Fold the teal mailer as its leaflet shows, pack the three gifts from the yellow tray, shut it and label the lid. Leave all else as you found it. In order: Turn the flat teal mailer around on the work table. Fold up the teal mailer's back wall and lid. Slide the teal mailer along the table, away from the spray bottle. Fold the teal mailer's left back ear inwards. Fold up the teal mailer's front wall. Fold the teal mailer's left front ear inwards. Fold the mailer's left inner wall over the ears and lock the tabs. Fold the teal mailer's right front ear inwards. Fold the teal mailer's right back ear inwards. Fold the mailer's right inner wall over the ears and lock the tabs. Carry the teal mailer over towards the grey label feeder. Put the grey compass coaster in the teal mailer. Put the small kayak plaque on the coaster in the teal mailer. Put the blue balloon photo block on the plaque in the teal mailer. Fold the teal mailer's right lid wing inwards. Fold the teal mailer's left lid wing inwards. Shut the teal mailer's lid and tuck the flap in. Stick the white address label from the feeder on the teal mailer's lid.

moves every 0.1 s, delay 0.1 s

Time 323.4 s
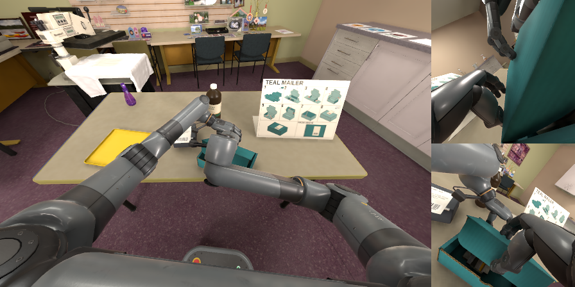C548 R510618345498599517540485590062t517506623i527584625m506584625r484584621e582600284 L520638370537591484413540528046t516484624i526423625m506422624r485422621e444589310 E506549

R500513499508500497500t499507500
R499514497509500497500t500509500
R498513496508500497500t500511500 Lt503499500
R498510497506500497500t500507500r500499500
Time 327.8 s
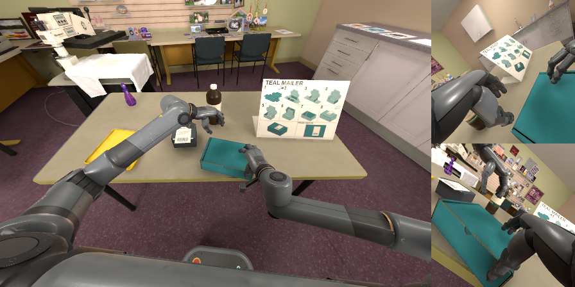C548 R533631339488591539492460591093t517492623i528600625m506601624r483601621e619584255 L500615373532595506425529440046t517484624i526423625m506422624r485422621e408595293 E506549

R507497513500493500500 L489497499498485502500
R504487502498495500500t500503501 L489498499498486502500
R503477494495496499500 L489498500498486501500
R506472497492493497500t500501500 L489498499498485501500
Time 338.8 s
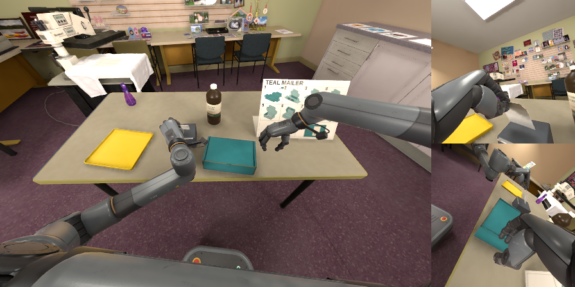C548 R559618347499600495402500522032t517523623i526571625m506571625r485572621e618541271 L460606369495557582560567456000t516462623i524452624m506455563r486458557e405609269 E506549

hold
hold
Lt503493498
R499500501 L505495498
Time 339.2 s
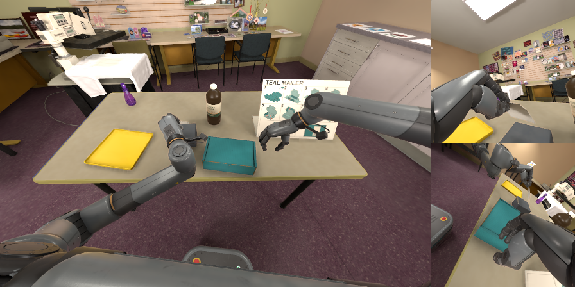C548 R559618347499600495402500522032t517523623i526571625m506571625r485572621e618541271 L460603369495557582560567457000t516462623i524452624m506455564r486458557e405609270 E506549

R497501504 L516484495501502500500
R496501506 L529480492502503500500
R496501506 L539488489502504500500e521507514
R496502505e496498506 L545495487502504500500e524507513
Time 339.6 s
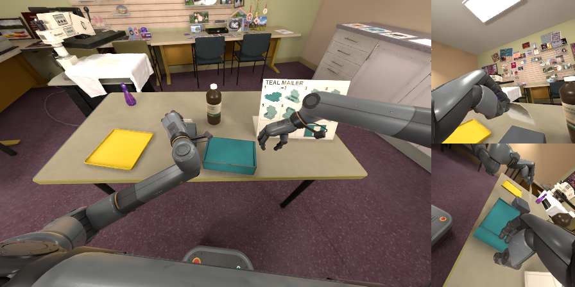C548 R558618349499600495402500522032t517523623i526571625m506571625r485572621e617542273 L467598367497556583559568456000t516462623i524452624m506455564r486458557e409610273 E506549

R496502505500501500500 L546499486502504500500e526507512
R496501506 L546501486502505500500
R495501506 L545501487502505500500
R495501505 L546500487502505500500
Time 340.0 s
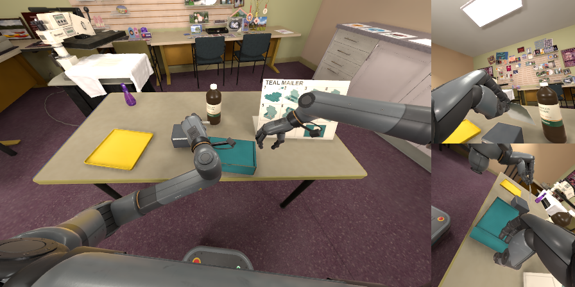C548 R556619351499600494403500523032t517523623i526571625m506571625r485572621e616542276 L487597361503553584556569455000t516462623i524452624m506455564r486458557e420614278 E506549

R496502505 L546501487502505500500e529503510
R496501506 L545502487502505500500e528502510
R495501506 L545504487502505500500e529502506
R495501505 L539512489502504499500e525502502
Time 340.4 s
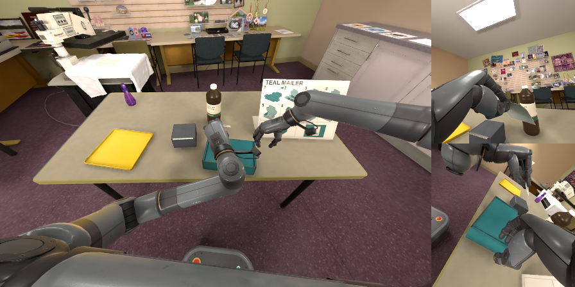C548 R554620354499600494403500523032t517523623i526571625m506571625r485572621e614543278 L508597355509551586553571453000t516462623i524452624m506455564r486458557e434616282 E506549

R496502505501501500500 L528526492502503499500
R496502504 L516528495501503500500t504491497i500505498
L506515498t504493498i500503499
R499499501
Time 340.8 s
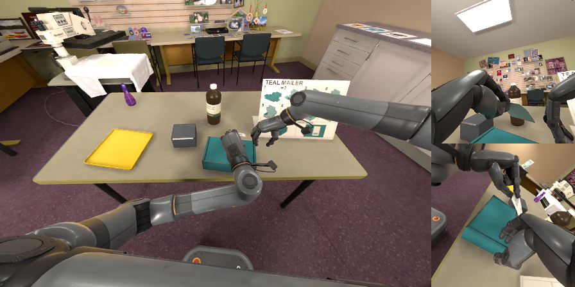C548 R552621356499600495403500524032t517523623i526571625m506571625r485572621e613544280 L521605351513548587551572453000t516462623i524452624m506455564r486458557e441617282 E506549

L500500500
L500500500i500505498
L500503499
L499510498500501500500
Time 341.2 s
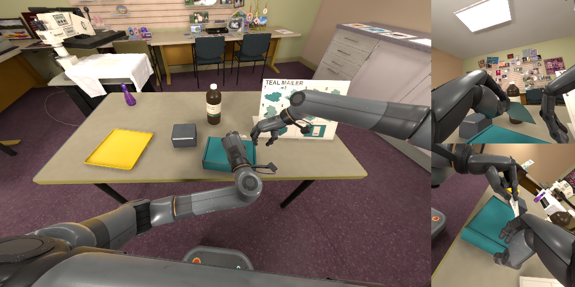C548 R552620356499600495403500524032t517523623i526571625m506571625r485572621e613544280 L521606351514548587551572452000t517461623i524451625m506455564r486458557e441617281 E506549

L499515497500503500500
L499516495500503500500
L499516493500502500500
L499515491
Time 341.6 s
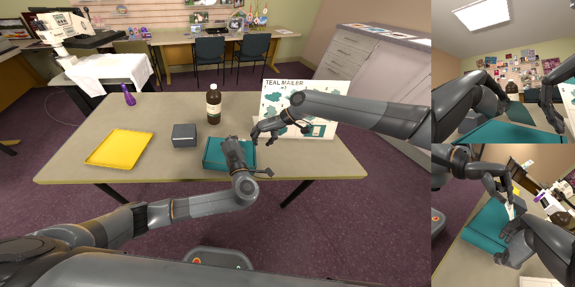C548 R552620356499600495403500524032t517523623i526571625m506571625r485572621e613544280 L521612350516548586549572451000t517461623i524450625m506455564r486458557e439618279 E506549

L498513490
L498513490
L498514491e496501497
L498515492
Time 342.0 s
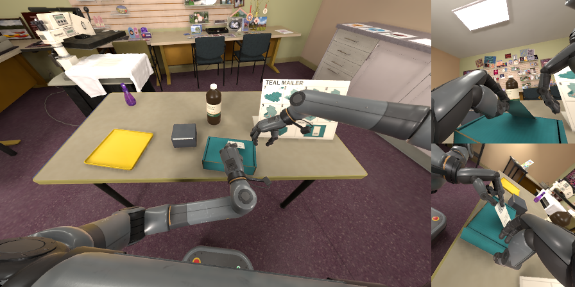C548 R552620356499600495403500524032t517523623i526571625m506571625r485572621e613544280 L520618345517548586549572450000t517461623i524450625m506455564r486458557e437619276 E506549

L498515493
L499516493
L499513494
hold
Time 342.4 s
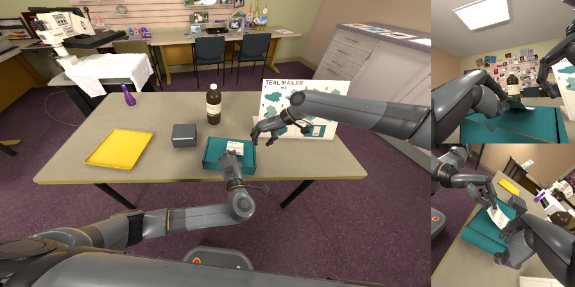C548 R552620356499600495403500524032t517523623i526571625m506571625r485572621e613544280 L520625342517548586549572450000t517461623i524450625m506455564r486458557e436620274 E506549

hold
hold
L500500500
R498500500
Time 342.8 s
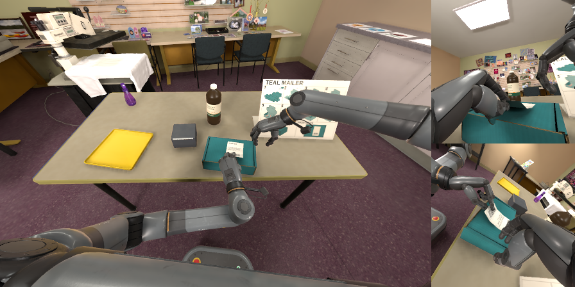C548 R552620356499600495403500524032t517523623i526571625m506571625r485572621e613544280 L519627341517548586549572450000t517461623i524450625m506455564r486458557e436620274 E506549

R483502502
R466505505
R457506506499501500500e482501520
R456505506e480501521
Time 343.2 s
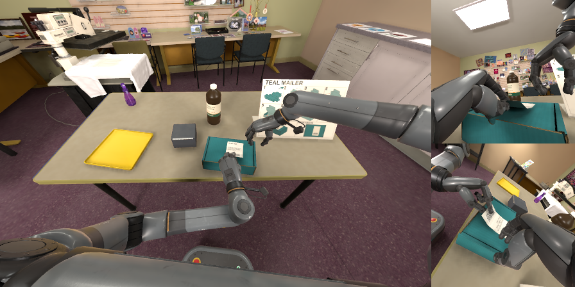C548 R545621357499600495403500524032t517522623i526571625m506571625r485572621e610545284 L519627341517548586549572450000t517461623i524450625m506455564r486458557e436620274 E506549

R457505506501501500500e479500520
R459506505501501500500
R473509503
R491514501
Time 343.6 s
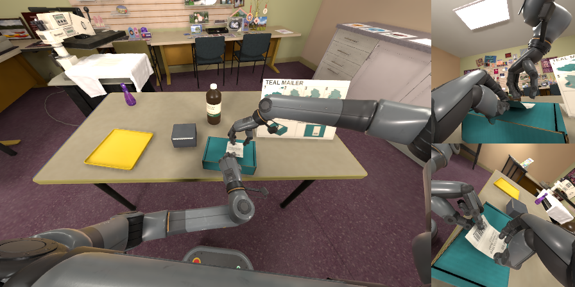C548 R526624360499600495403500525032t517523623i526571625m506571625r485572621e600545293 L519627341517548586549572450000t517461623i524450625m506455564r486458557e436620274 E506549

R500516500
R501515500
R501511500
R501511500 Lt502494498i499507497
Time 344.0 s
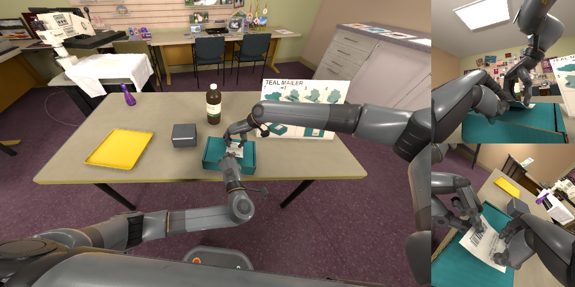C548 R523628361498600496403499526033t517522623i526571625m506570624r485572621e598548295 L519627342517548586549572450000t517461623i524450625m506455564r486458557e436620274 E506549

Rm500502501 Lt502492497i499508496
Rt500505500i500498500m500501501 Lt502490497i499510496
Rt500508499i500497500m500500501 Lt502492497i499509497
L500499500t501497499i500503499
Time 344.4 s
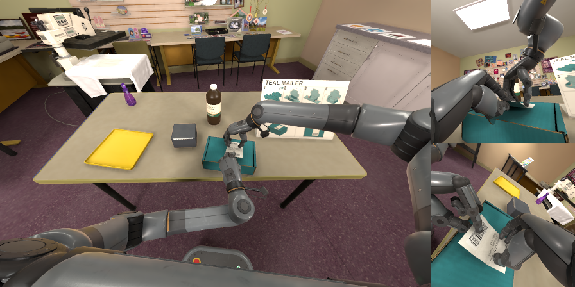C548 R523628362499600496403500526033t517521623i526571624m506569623r485572621e598548296 L519627342517548586549572450000t517460623i524450624m506455564r486458557e436620274 E506549

L500497500t500501500i500499500
Rt500506500 L501497499t500501500i500497500
Rt500504500 L501497499t501501500i501493502
Rt500503500i500501500m500501501 L501496499t501502500
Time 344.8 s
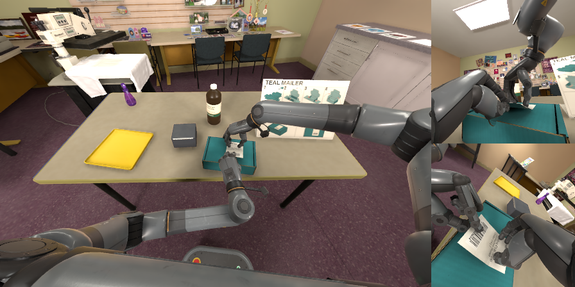C548 R523628362498600496403500526029t517523623i525569624m506569623r485572621e598548296 L519626342517548586549572450000t516463623i524451624m506455564r486458557e436620274 E506549

Rt499502500 L501496499t502505500i501490501m500500501r500500501
Rt499501500m500502501 Lt501512500i501486501m500501505r500501505
Ri500501500 Lt502517499i502484500m500502507
Rt499501500 L501499499t502517499i501489499m500501508r500501505
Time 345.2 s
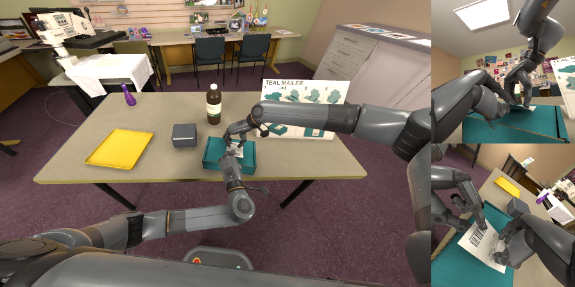C548 R523628362499600496403500525029t518523624i526569624m506569623r485572621e599548296 L519625342517548586549572450002t516468623i524443626m506455566r487458558e436620274 E506549

R503511499 Lt503514499r500501505
Lt502510499m500500504r500501505
Rt500501500i500501500 L502500496t503507500i500499500m500500502
L501500491
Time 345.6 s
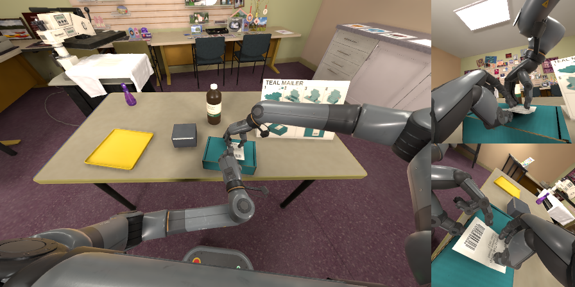C548 R523628361499600496403500525030t517522624i526569624m506569623r485572621e599548295 L519625342516548586549572451021t516482622i525432625m506456573r487460565e436620274 E506549

L500499487t502502501
L499498485t500500501
Rt498502500 L498498483t499498501
L498499483t498497500
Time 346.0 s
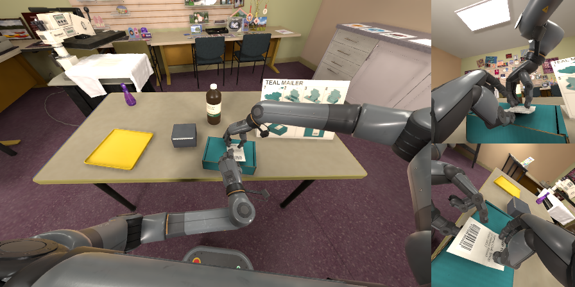C548 R523628361499600496403500526030t520524623i526570624m506569623r485572621e598548295 L519624338516548586549572451024t520485624i525432625m506457575r487460566e435621273 E506549

Ri500499500m500501501 L498501490t498493500
L499502497t498492500
hold
hold
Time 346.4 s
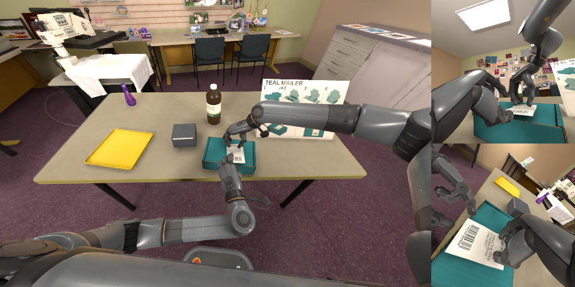C548 R523628362499600496403500526029t520524623i526570624m506569623r485572621e598548296 L518624333517548586549572450019t517479624i525432625m506457575r487460566e434622270 E506549

Rt497500500
Ri500501500
hold
L501502503
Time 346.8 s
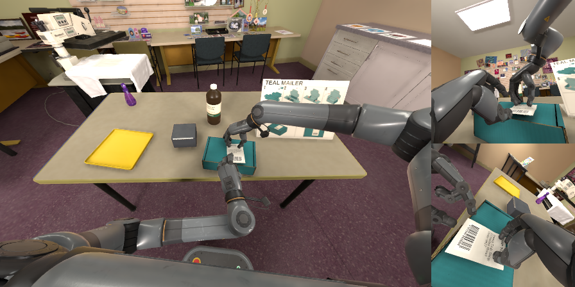C548 R523628362499600496403500526029t520524623i526569624m506569623r485572621e599548296 L518624333517548586549572450015t517476624i525432625m506457575r487460566e434622271 E506549

L501502504
Rt497501500
hold
Ri500499500
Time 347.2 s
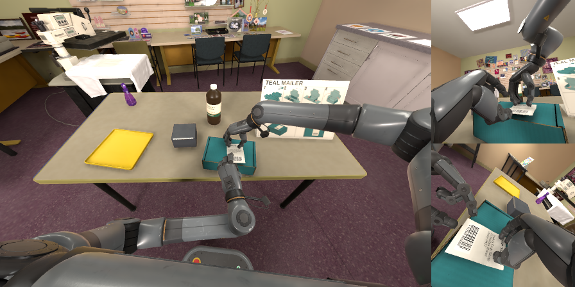C548 R523628362499600496403500526029t520524623i526570624m506569623r485572621e599548296 L518624333517548586549572450015t517476624i525432625m506457575r487460566e434622271 E506549

hold
L494503500e492498502
L485506498
L484509500
L490510504
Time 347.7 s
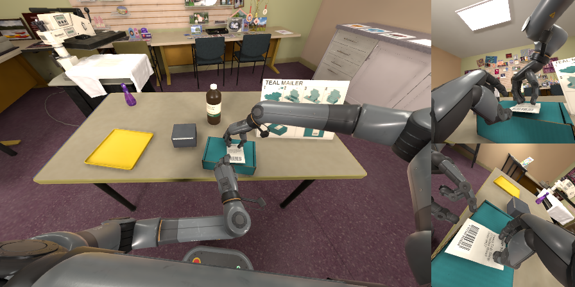C548 R523628362499600496403500526029t520524623i526569624m506569623r485572621e599548296 L514626332517548586549572450015t516476624i525432625m506457575r487460566e431621271 E506549

Ri500501500 L495506508
L499502509
L501499508
L501496505
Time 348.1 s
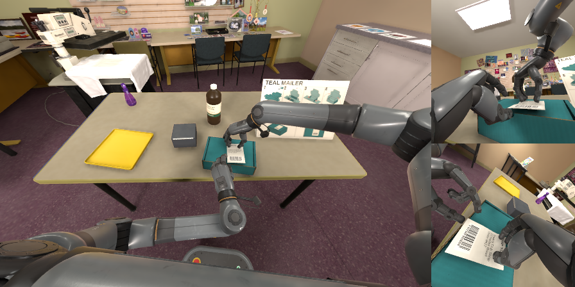C548 R523628362499600496403500526029t519524623i526570624m506569623r485572621e599548296 L512627335517548586549572450015t516476624i525432625m506457575r487460566e428620271 E506549

L501494503
L501494503
L501496503
hold
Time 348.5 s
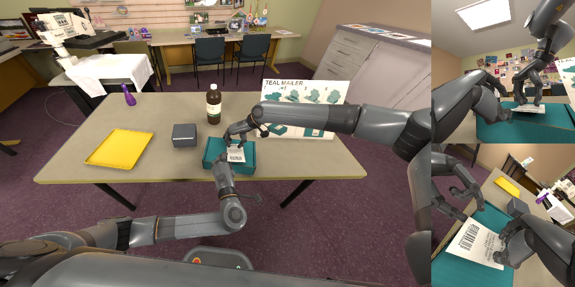C548 R523628362499600496403500526029t519524623i526570624m506569623r485572621e599548296 L512625336517548586549572450015t516476624i525432625m506457575r487460566e429620271 E506549

L500501502
hold
hold
L500500502
L501497503
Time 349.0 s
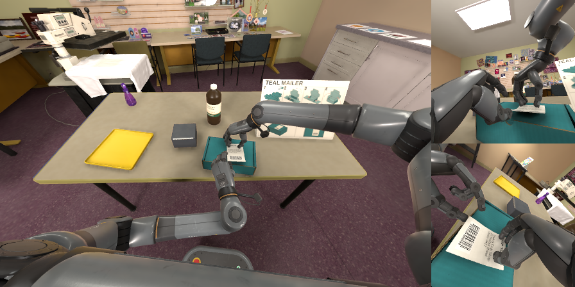C548 R523628362499600496403500526029t519524623i526570624m506569623r485572621e599548296 L512624336517548586549572450015t516476624i525432625m506457575r487460566e429620271 E506549

L502496504
L502496504
L502496505
L503497505
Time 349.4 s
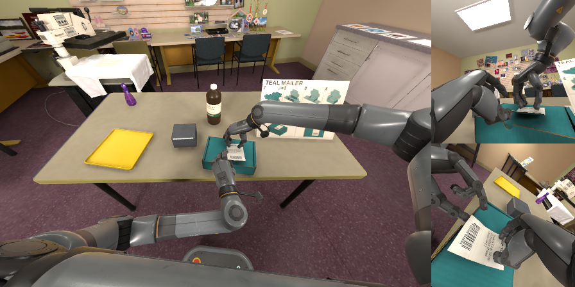C548 R523628362499600496403500526029t519524623i526570624m506569623r485572621e599548296 L513623337517548586549572450015t516476624i525432625m506457575r487460566e429620272 E506549

L504499505
L504500506
hold
L501501503
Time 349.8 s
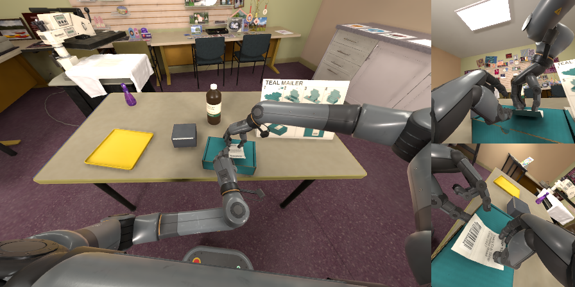C548 R523628362499600496403500526029t519524623i526570624m506569623r485572621e599548296 L514621338517548586549572450015t516476624i525432625m506457575r487460566e431620273 E506549

hold
hold
L503502503500499500500
L506503503500497500500
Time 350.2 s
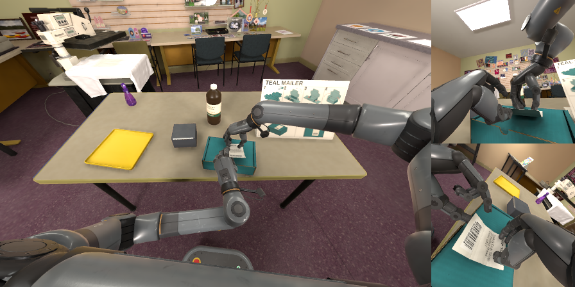C548 R523628362499600496403500526029t519524623i526570624m506569623r485572621e599548296 L515621339517548586549572450015t516476624i525432625m506457575r487460566e431620273 E506549

L507503504500495500500
L507504504499495500500
Ri500499500 L507504504499496500500
L507504504500496500500
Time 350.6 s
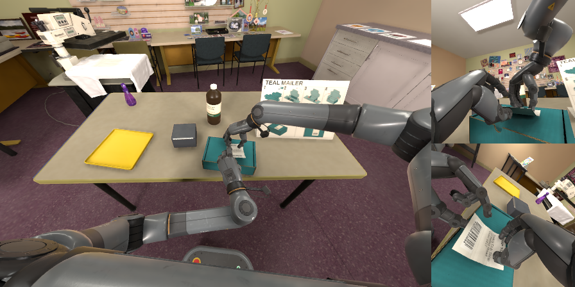C548 R523628362499600496403500526029t519524623i526570624m506569623r485572621e599548296 L518622340511548587552572454015t516476624i525432625m506457575r487460566e437621273 E506549

L506505503500495500500
L506505503499495500500
L504503502
hold
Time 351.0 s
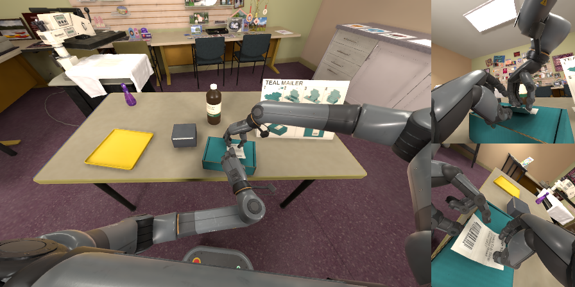C548 R523628362499600496403500526029t519524623i526569624m506569623r485572621e598548296 L520624340505548587555572457015t516476624i525432625m506457575r487460566e444622273 E506549

Ri500501500
hold
Lt501497500i500503500
L501502502t500495500i499505500
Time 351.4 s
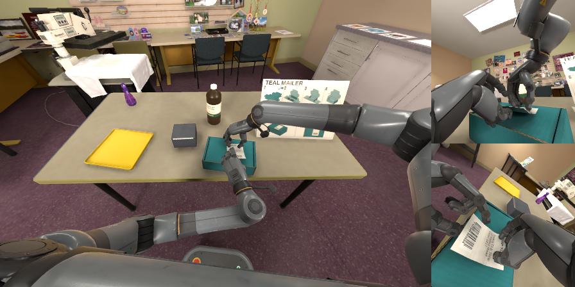C548 R523628362499600496403500526029t519524623i526570624m506569623r485572621e599548296 L520624340505548587555572457015t517476624i525432625m506457575r487460566e444622273 E506549

L501503502
L501503501t500495500i500505500
Ri500499500 L501503501t500495500i499505500
L501503501t500495500i499505500
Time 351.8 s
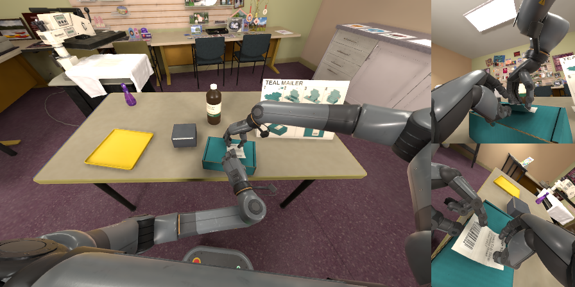C548 R523628362499600496403500526029t519524623i526570624m506569623r485572621e599548296 L520624340505548587555572457007t517470624i525437625m506457575r487460566e444622273 E506549

L502503501t500495500i500505500
Lt500495500i499506500
L501502501t500495500i499506500
Ri500501500 L501503501t500495500i499506500
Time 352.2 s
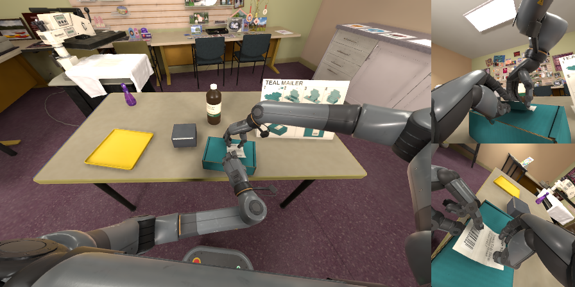C548 R523628362499600496403500526029t519524623i526569624m506569623r485572621e599548296 L521625340505548587555572457000t517464624i524444625m506457575r487460566e445622272 E506549

L501503501t500495500i500505500
L502502501t500498499
R502509500 L502502501t500493498i499509497m500500499r500500499
R504499499 Lt502489496i499513495m500500497r500500497
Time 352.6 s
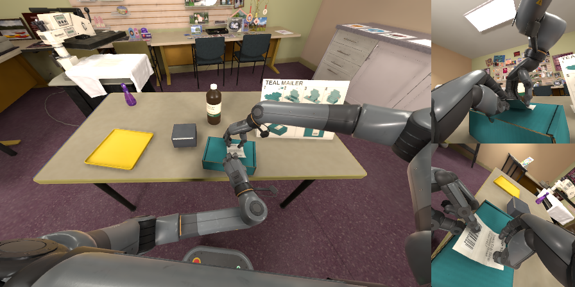C548 R523628362499600496403500526029t519524623i526570624m506569623r485572621e599548296 L521626340505548587555572457000t516461624i524448625m506457575r487460566e446622272 E506549

R509490498 Lt501493498i499508497
R524488496t499498501i500501501m500501501e514493489 L500501501t502492498i499508497m500500497r500500497
R538493494e520494483 Lt502492497m500500497r500500497e499498504
R544498493t500498500e521499481 Lt502493498i499507498m500500497
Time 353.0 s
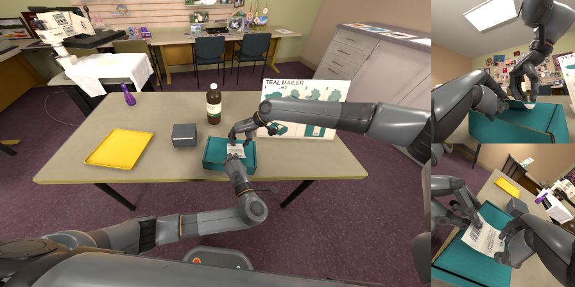C548 R531625360499600495403500526031t517524624i526571625m506571625r485572621e602546292 L522626339505549587555571457000t516460623i524450625m506456571r487460563e446622271 E506549

R542502494e519501481 Lm500500497r500500497
R528509496e510503490 Lm500500497r500500497
R512514498 Lm500500497
R503510500
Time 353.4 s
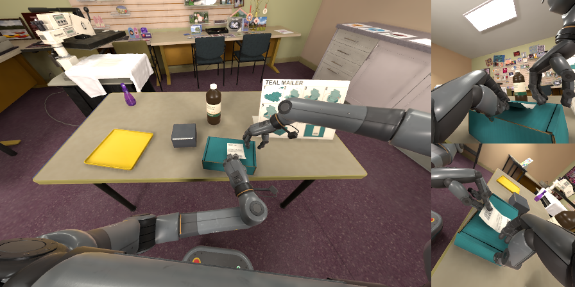C548 R545627357498600495403499526032t517523623i526571625m506571625r485572621e609546285 L521626339505549587555572457000t516460624i524451624m506456567r487460559e445621272 E506549

Li499505498m500499498r500499499
hold
hold
Lt503492497m500500499r500499499
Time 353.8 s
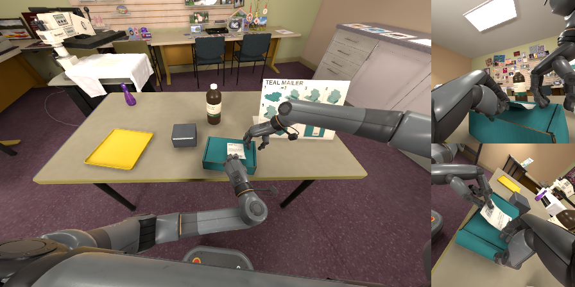C548 R546628357498600496403499525032t517522623i526571625m506570624r485572621e610547285 L521626339505549587555571457000t515461624i524451624m506455565r487459558e445622273 E506549

Rm500501500 L500500500
L500500499
L500500499
Rm500501501
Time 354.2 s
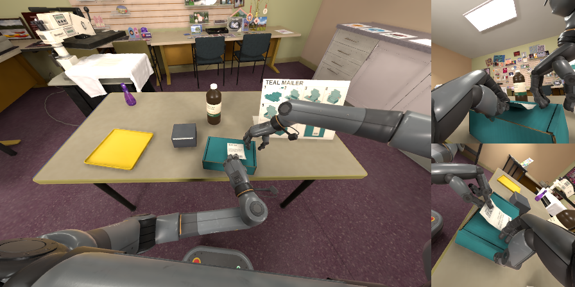C548 R546628357498600496403499525032t517523623i526571625m506571624r485572621e610547285 L522626339505549587555571457000t516461623i524451624m506456564r487458557e445622272 E506549

Ri500500499
hold
L500499501
L500495504
Rm500502501 L500491507
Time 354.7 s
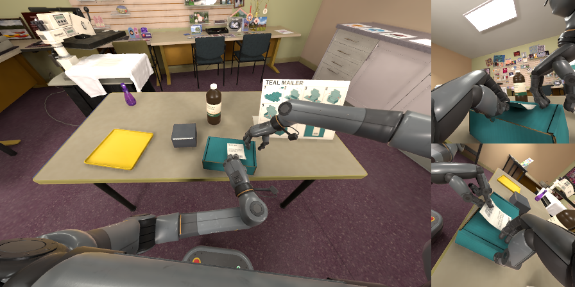C548 R546628357498600496403499525032t517523623i526571624m506571624r485572621e610547285 L521625339505549587555572457000t516461623i524451624m506456564r487458557e445622272 E506549

Rm500502502 L501489508
L501489508
L501489509
L500490510
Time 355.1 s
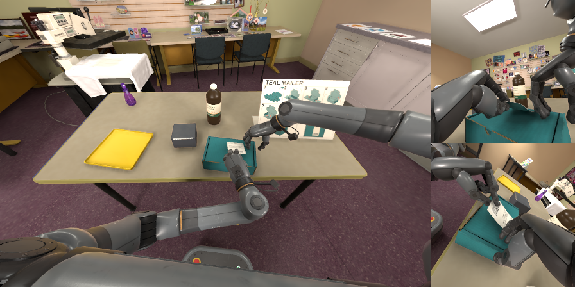C548 R546628357498600496403499525032t517523623i526571624m506571625r485572621e610547285 L522621343505549587555571457000t516461623i524451624m506456564r487458557e446621274 E506549

L500490510i500503499
L501491510
L501491511
L500491511
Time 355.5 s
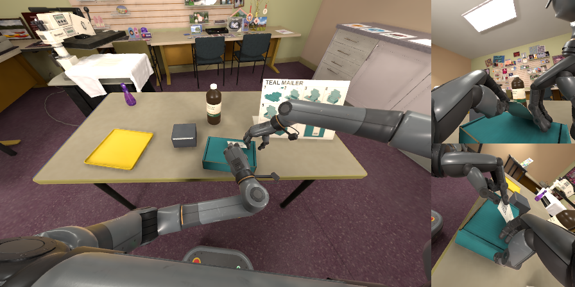C548 R546628357498600496403499525032t517523623i526571624m506571625r485572621e610547285 L522616347505549587555571457000t516461623i524451624m506456564r487458557e447620277 E506549

L500490510500501500500
L500489509
Rm500503501 L500489509500501500500
L500489508500502500500
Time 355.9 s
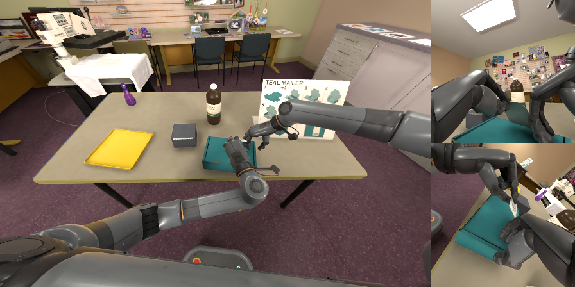C548 R546628357498600496403499525032t517523623i526571624m506571625r485572621e610547285 L522611351506549587555572456000t516460623i524451625m506456564r487458557e447619279 E506549

L498489503501506500500
L495490498501508500500
L496494498500506500500
hold
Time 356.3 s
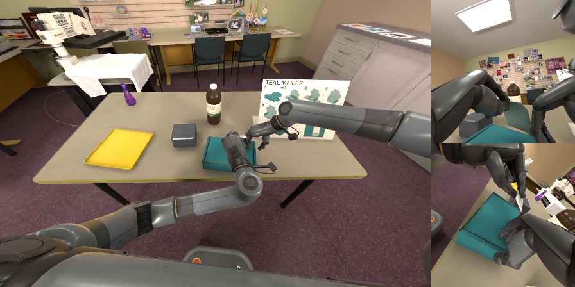C548 R546628357498600496403499525032t517523623i526571624m506571624r485572621e610547285 L521607352513548587551572452000t516460623i524451625m506456564r487458557e442618281 E506549

hold
hold
hold
hold
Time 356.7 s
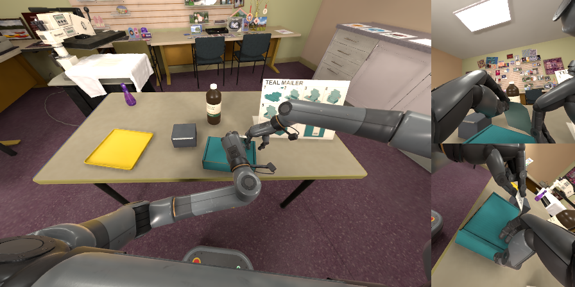C548 R546628357498600496403499525032t517523623i526571624m506571624r485572621e610547285 L521607352514548586550572452000t516460623i524451625m506456564r487458557e441618281 E506549

hold
L499501501
hold
hold
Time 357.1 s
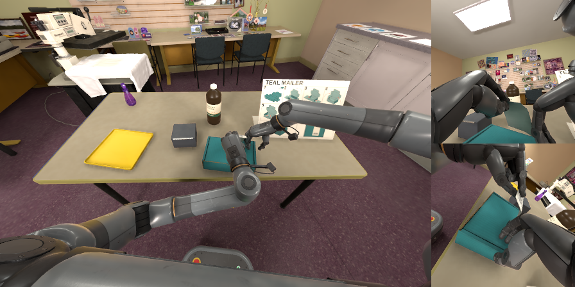C548 R546628357498600496403499525032t517523623i526571624m506571624r485572621e610547285 L521607352514548587550572452000t516460623i524451625m506456564r487458557e441618280 E506549

hold
R504498500
R509493499
R514489499499499499500
